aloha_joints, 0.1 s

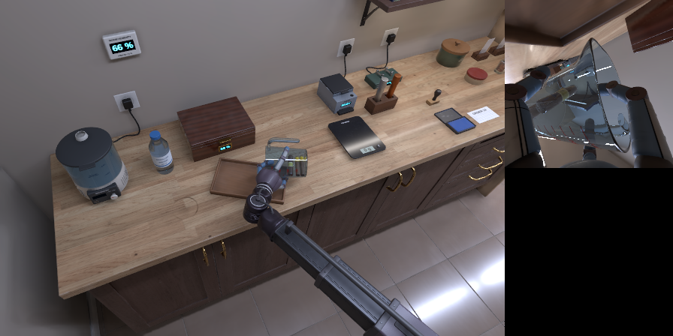R joints -21 145 145 -75 -64 46, 908 97 1026, 71 -66 -23, 55 32 77, 91, tips 0 -70 146, 16 9 141, -61 38 146. Torso joints 603. Camera 260 486 1934, 57 -26 -78, -40 -92 1
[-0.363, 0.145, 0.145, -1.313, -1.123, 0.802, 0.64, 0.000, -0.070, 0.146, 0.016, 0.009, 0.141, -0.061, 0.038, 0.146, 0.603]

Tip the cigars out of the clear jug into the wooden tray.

[-0.366, 0.150, 0.150, -1.300, -1.132, 0.665, 0.53, 0.000, -0.049, 0.148, 0.016, 0.009, 0.141, -0.039, 0.012, 0.147, 0.603]
